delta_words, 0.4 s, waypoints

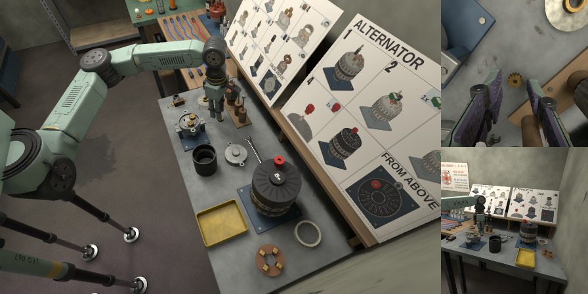R -30 630 602, 0 100 -1, 45 1 89, 33. Base. Camera 679, -3 82 57, 100 4 0

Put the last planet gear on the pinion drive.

R down 22 away 1 ccw 1 B500500500
